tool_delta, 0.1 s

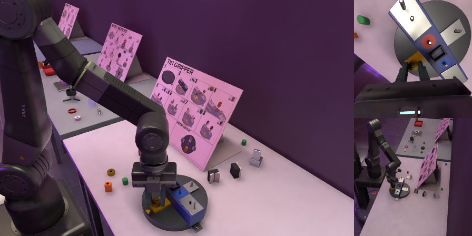R -57 564 499, 0 100 0, 100 0 0, 24. Base. Camera 613, 0 51 86, 100 0 0

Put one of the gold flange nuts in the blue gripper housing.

R500500500500500555476 B500500500
